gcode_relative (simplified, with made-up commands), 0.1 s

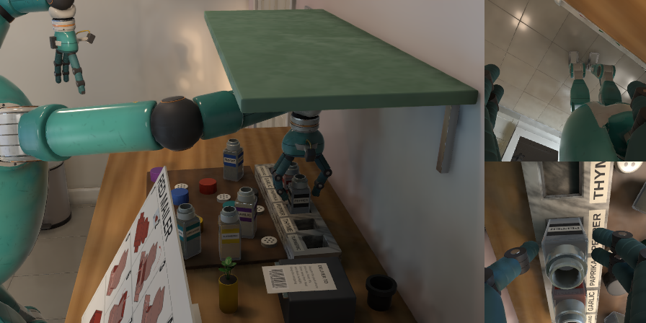R 555 -500 88, -1 2 -100, -88 48 2, 55, tips 0 -36 145, 12 35 147, -12 36 147. L 321 196 219, 0 0 -100, 0 -100 0, 126, tips 0 75 145, 12 -74 147, -12 -74 147. Base. Camera -189 -1272 617, 55 73 -40, 80 -60 0

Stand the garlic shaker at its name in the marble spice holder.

T1 G91 G1 X-0.6 Y-0.8 Z8.1 A-0.4 B0.0 C0.0 S55.4
